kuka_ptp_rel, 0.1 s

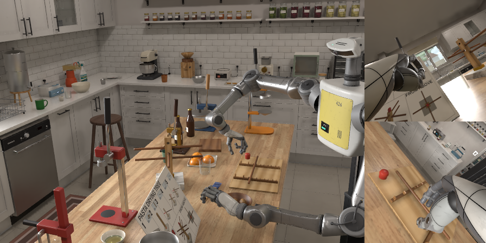R joints 54 84 -86 90 -69 91 19, 381 -482 130, -5 3 -100, -99 16 5, 34, tips 15 26 134, 26 75 135, 7 76 135, -11 43 71. L joints 23 23 -45 86 19 5 19, 690 1 114, 53 -63 -57, -45 36 -81, 0, tips 27 -88 110, 25 -98 118, 5 -91 120, -14 -84 114. Torso joints 915. Base. Camera 1094 1339 942, -21 -93 -31, -97 23 -4

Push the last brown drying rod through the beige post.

R: PTP_REL {A1 -1.74, A2 -0.69, A3 -0.17, A4 0.48, A5 2.97, A6 -1.66, A7 3.81}
R: GRIP(33.8)
